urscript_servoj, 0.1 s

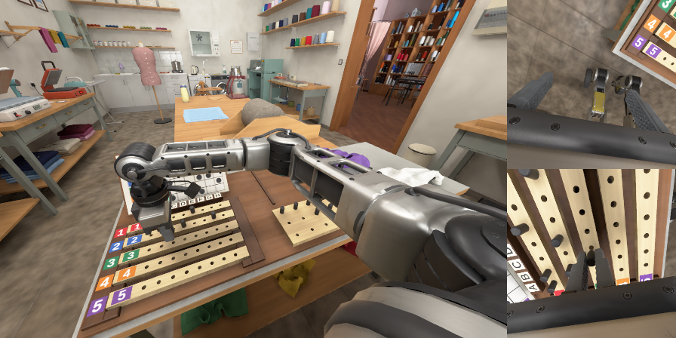R joints 83 19 -85 89 -96 92 -6, 456 -39 68, 0 0 -100, -96 26 0, 12. L joints -29 129 39 127 120 -74 55, 333 228 183, 0 0 -100, 0 -100 0, 110. Torso joints 345. Base. Head -36 33. Camera 112 -52 438, 68 -49 -55, -59 -81 0
servoj([1.4503, 0.3355, -1.4811, 1.5511, -1.6835, 1.6144, -0.0973]) # right
rq_move(227) # right
servoj([-0.5029, 2.2458, 0.6860, 2.2139, 2.0874, -1.2866, 0.9581]) # left
rq_move(0) # left
set_torso([0.345])
set_base([0.000, 0.000, 0.0000])
set_head([-0.6283, 0.5771])

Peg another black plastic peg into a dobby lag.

servoj([1.4345, 0.3371, -1.4915, 1.5489, -1.6975, 1.5986, -0.1007]) # right
rq_move(255) # right
set_base([0.000, 0.000, -0.0001])
